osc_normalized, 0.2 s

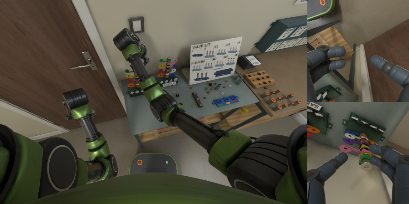R 654 83 1022, 7 3 -100, -68 73 -2, 38, tips 0 -27 145, 12 28 146, -12 29 147. L 383 391 914, 0 0 -100, 38 93 0, 38, tips 0 28 129, 12 -27 130, -12 -27 131. Base. Head 0 60. Camera 101 3 1551, 50 0 -87, 0 -100 0

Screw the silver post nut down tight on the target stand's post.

[-0.145, -0.254, -0.067, 0.016, -0.041, 0.014, 0.40, 0.000, 0.000, 0.000, 0.000, 0.000, 0.000, 0.000, 0.000, 0.000, -0.002, -0.002, 0.002, 0.000, 0.000, 0.000, 0.40, 0.000, 0.000, 0.000, 0.000, 0.000, 0.000, 0.000, 0.000, 0.000, 0.000, 0.000, 0.000, 0.000, 0.000]
